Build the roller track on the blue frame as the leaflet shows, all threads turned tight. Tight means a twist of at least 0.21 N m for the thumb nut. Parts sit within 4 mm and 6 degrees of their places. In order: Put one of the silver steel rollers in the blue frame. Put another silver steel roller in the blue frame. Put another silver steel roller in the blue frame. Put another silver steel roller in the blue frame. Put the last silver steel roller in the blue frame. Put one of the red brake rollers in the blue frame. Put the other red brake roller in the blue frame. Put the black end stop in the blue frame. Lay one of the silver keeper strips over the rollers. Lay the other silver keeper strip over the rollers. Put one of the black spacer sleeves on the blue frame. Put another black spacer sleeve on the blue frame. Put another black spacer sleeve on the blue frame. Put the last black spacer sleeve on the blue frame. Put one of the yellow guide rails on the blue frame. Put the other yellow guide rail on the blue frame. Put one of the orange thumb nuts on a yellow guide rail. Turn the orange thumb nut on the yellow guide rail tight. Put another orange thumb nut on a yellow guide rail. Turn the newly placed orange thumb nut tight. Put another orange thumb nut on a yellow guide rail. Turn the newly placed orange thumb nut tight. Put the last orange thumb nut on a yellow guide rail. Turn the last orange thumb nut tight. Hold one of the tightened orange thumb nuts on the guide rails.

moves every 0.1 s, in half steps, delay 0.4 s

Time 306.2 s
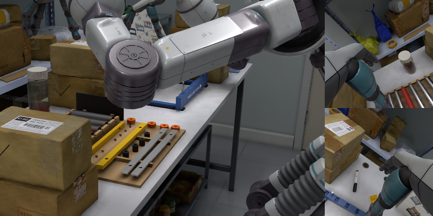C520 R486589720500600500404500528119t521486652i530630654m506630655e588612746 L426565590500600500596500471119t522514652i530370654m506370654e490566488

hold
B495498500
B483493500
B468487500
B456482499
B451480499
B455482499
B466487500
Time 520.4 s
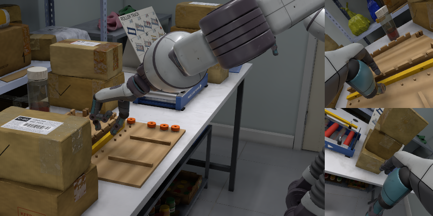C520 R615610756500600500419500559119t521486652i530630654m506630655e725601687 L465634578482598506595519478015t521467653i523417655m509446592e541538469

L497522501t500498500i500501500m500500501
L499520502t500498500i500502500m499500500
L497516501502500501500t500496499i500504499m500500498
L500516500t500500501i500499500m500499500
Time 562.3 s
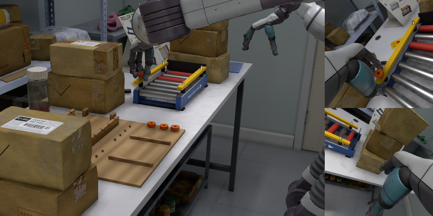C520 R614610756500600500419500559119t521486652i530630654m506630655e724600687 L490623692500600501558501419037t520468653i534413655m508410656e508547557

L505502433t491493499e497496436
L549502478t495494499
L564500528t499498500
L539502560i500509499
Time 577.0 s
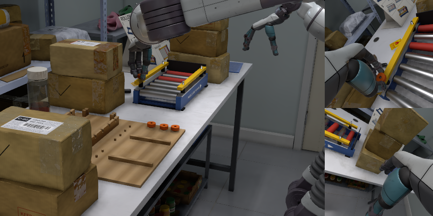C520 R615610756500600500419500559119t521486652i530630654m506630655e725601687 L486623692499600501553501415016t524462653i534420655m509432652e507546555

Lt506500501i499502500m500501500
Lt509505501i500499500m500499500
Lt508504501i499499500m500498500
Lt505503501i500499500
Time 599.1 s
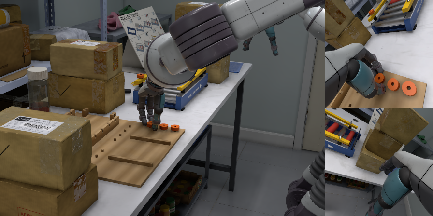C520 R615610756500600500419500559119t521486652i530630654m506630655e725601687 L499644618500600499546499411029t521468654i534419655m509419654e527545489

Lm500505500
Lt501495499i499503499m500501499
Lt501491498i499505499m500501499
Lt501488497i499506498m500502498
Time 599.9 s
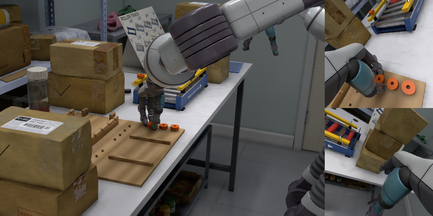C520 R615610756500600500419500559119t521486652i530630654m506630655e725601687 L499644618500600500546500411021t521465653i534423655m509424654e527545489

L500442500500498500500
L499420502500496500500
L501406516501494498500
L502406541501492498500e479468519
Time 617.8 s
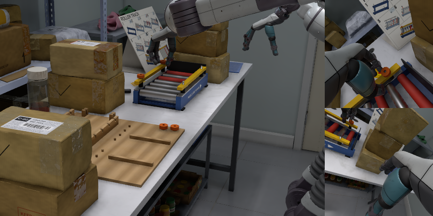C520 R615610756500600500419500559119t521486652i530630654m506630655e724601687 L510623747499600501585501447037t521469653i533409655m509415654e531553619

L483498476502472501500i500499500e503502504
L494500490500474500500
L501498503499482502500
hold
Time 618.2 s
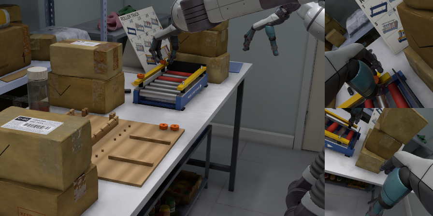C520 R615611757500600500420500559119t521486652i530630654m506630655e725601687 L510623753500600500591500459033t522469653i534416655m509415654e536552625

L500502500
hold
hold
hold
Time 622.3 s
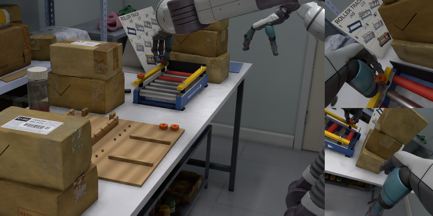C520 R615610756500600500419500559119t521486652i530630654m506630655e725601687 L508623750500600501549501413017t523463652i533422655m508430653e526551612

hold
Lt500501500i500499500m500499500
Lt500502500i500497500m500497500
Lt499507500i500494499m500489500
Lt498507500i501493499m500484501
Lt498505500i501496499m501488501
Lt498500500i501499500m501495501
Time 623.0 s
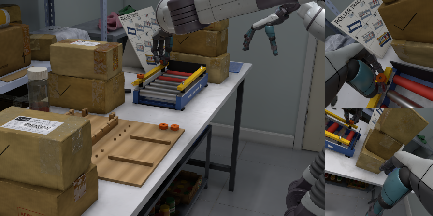C520 R615610756500600500419500559119t521486652i530630654m506630655e725601687 L508623750500600501549501413022t524466653i533419656m508427653e526551612

hold
L501496498
L501480494
L501464485
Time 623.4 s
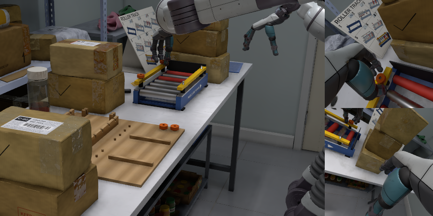C520 R615610756500600500419500559119t521486652i530630654m506630655e725601687 L508623750500600501549501413039t523472653i534413654m509413654e526551612

L499456457
L500462428e455484425
L497478400e450490400
L499494387e455498390
L500506381e462506384
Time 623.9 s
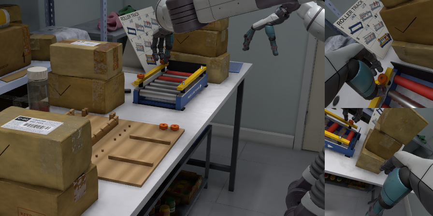C520 R615610757500600500419500559119t521486652i530630654m506630655e725601687 L508619749500600501549501413037t522470653i534413655m509414654e524550610

L502508382e469506385
L501508384496502498500e475504386
L501510384e481502387
L499510383e487500388
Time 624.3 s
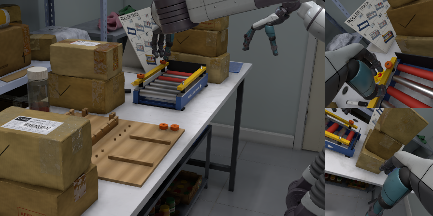C520 R615610756500600500419500559119t521486652i530630654m506630655e725601687 L508614728499600502549502413037t522470653i534413655m509414654e513549586

L500510381e491498385
L502508382e495498385
L502510382498502499500e502496386
L502508382e509492386
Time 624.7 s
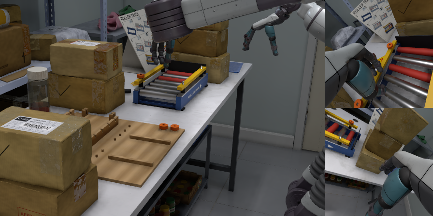C520 R615610756500600500419500559119t521486652i530630654m506630655e725601687 L508616705499600501548501412037t522470653i534413655m509414654e509549563

L500510381e513490386
L502510382e517488387
L501510384
L498506385498502499500
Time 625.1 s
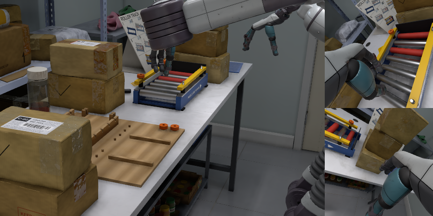C520 R615610756500600500419500559119t521486652i530630654m506630655e725601687 L508617681499600501548502412037t522470653i534413655m509414654e509549539

L499508383
L501508384e537474391
L501508384
L501510384
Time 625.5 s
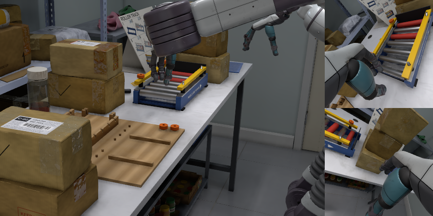C520 R615610756500600500419500559119t521486652i530630654m506630655e725601687 L508618660499600501548501412037t522470653i534413655m509414654e512547521

L501518388
L501540402e549484422
L499560419496502498500e540496444
L499566450e525510472
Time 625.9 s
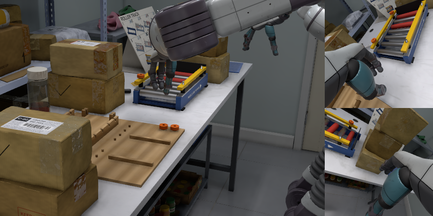C520 R615610756500600500419500559119t521486652i530630654m506630655e725601687 L508620633499600501547501412037t522470653i534413655m509414654e523542493

L500558478e513520493
L500534496e502512501
hold
hold
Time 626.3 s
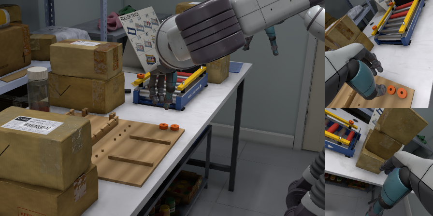C520 R615610756500600500419500559119t521486652i530630654m506630655e725601687 L508629614499600500546500411037t522470653i534413655m509414654e531542481

hold
L505518503503498499500
L510536507503496499500
L509540505
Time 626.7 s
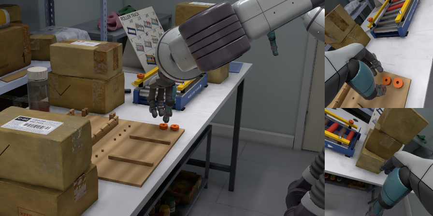C520 R615611756500600500419500559119t521486652i530630654m506630655e725601687 L508635613500600499546499411037t522470653i534413655m509414654e532543481

L503530504
L500524500
L502522501
L500514500
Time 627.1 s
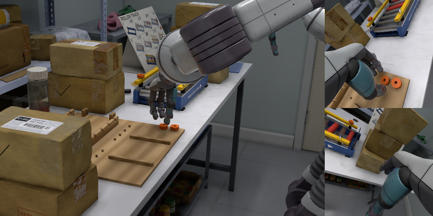C520 R615610756500600500419500559119t521486652i530630654m506630655e725601687 L509639614500600500547500412037t522470653i534413655m509414654e532547482

hold
hold
Lt500499500i500502500m500501500
Lt500496500i500505500m500505500
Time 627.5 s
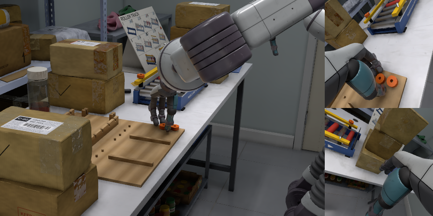C520 R615610756500600500419500559119t521486652i530630654m506630655e725601687 L509644614500600500548500412037t522470653i534413655m509414654e533549483

hold
Lt500496500i500506500m500505500
Lt500497500i500506500m500505500
Lt500497500i500506500
Lt500497500i500506500m500505500
Lt500501500i500501499m500505500
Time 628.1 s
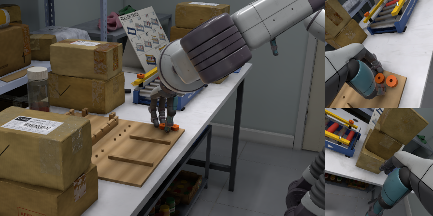C520 R615610756500600500419500559119t521486652i530630654m506630655e725601687 L509644614500600501548500412030t522468653i534417655m509417654e533550483

Lm500505500
Lt500497499i499503499m500500499
Lt500492499i499505500m500500499
Lt500489498i499506499m500501499
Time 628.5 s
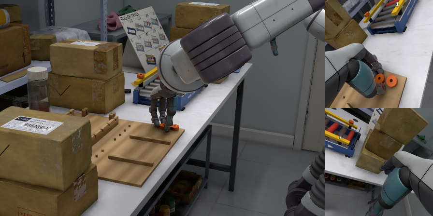C520 R615610756500600500419500559119t521486652i530630654m506630655e725601687 L509644614500600501548501412023t522466653i534422655m509423654e533550483

L500498500
L500488500t501491498m500503499
L500476500
L499466502i499506499
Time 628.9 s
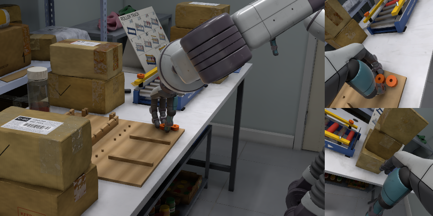C520 R615610756500600500419500559119t521486652i530630654m506630655e725601687 L509644614500600500548500412022t521466653i534424655m509424654e533550483

L500458500500498500500e496476496
L499440502500494500500e496470491
L500420504500488500500e496470491
L508408520498478499500e489482504
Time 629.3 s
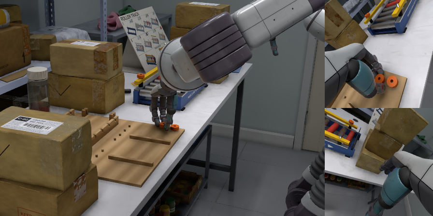C520 R615610756500600500419500559119t521486652i530630654m506630655e725601687 L509642614500600500548500412021t521465653i534423655m509424654e533549482

L512408538498470499500e477496527
L518430565500466500500e463518560
L525460584500464500500e452538590
L528482595498462499500e449552613
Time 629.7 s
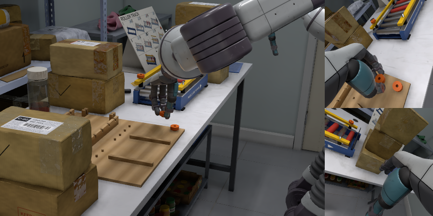C520 R615610756500600500419500559119t521486652i530630654m506630655e725601687 L509630614500600501551501414021t521465653i534423655m509424654e532543480

L529490598497462501500t503492499i499506498e452556626
L529494598499462502500e458556636
L531496599499462502500e463556643
L532496601499462502500e472552652
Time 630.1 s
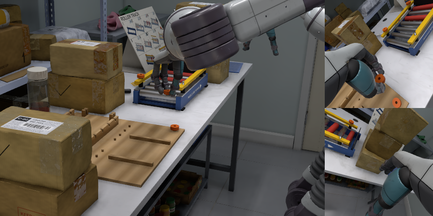C520 R615610756500600500419500559119t521486652i530630654m506630655e725601687 L513616625500600501569500428021t521465653i534423655m509424654e526546490

L532496606497462501500e482548659
L533496607499466502500e493542656
L532502601499472502500e501538644
L525514580499484502500e506530606
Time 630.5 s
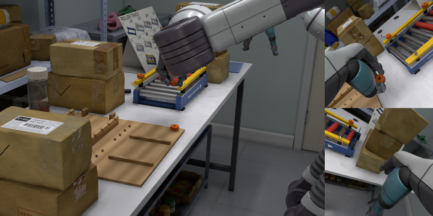C520 R615610756500600500419500559119t521486652i530630654m506630655e725601687 L518614644501600500586500449022t522466654i534424655m509424654e517557516

L518520554e509520565
L508516524e506510528
Le503504508
hold
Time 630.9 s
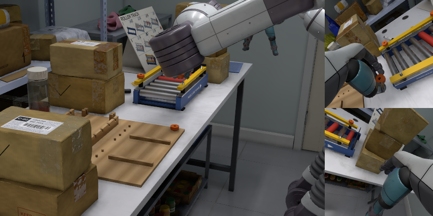C520 R615611757500600500419500559119t521486652i530630654m506630655e725601687 L525613665501600500596499471021t522466654i534423655m509424654e515566546

L500500500t500491498
hold
hold
hold
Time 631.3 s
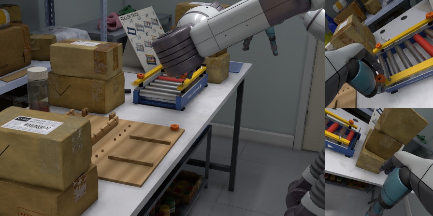C520 R615610756500600500419500559119t521486652i530630654m506630655e725601687 L527616672500600499596500474021t522466654i534423655m509424654e517568555

L500502500
hold
L502500501
hold
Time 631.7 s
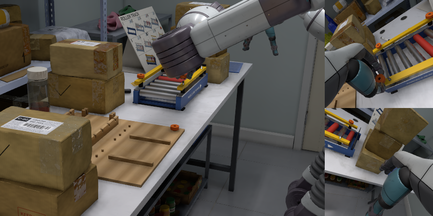C520 R615610756500600500419500559119t521486652i530630654m506630655e725601687 L527616672500600500596500473021t521465653i534424655m509424654e517568555

hold
L500504509503500499500
L502510519505500498500
L501510521
L501508516503500499500
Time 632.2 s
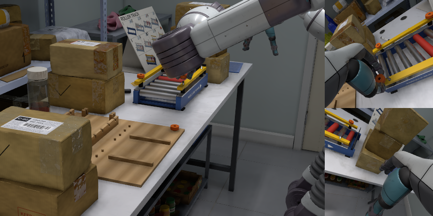C520 R615610756500600500419500559119t521486652i530630654m506630655e725601687 L527616672500600500596500473021t521465653i534424655m509424654e517569555

L500508509t502491498i499507498m499501500
L503512504
L500512500
L500510500e501500498
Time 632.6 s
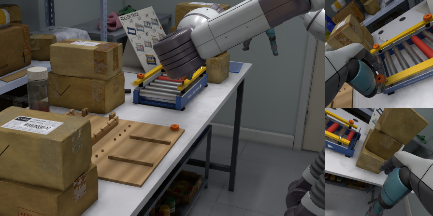C520 R615610756500600500419500559119t521486652i530630654m506630655e725601687 L527618676501600502596500473021t521465653i534424655m509424654e518570557

L500512500e499498497
L500510500
L500508500
hold
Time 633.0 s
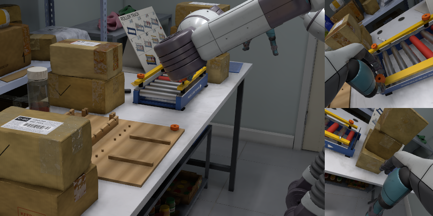C520 R615610756500600500419500559119t521486652i530630654m506630655e725601687 L528620676501600502596500473021t521465653i534424655m508424655e518571557

L500502500
hold
Lt501494499i499505499
Lt500498500i500502500m500501500
